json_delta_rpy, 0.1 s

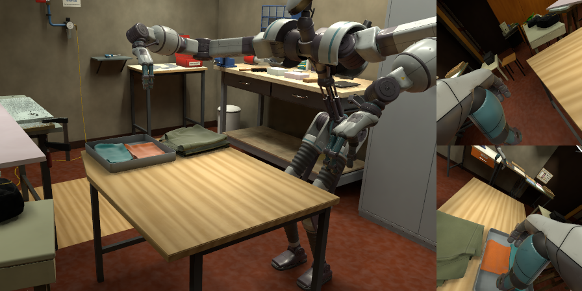R 700 -451 1028, 1 -1 -100, 25 97 -1, 81, tips 21 7 153, 30 108 155, 6 109 155. L 542 606 935, 10 1 -100, -99 -10 -10, 80, tips 21 -8 153, 30 -108 155, 5 -108 155. Base. Camera 1519 1389 1372, -53 -79 -31, -83 55 3

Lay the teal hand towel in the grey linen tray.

{}
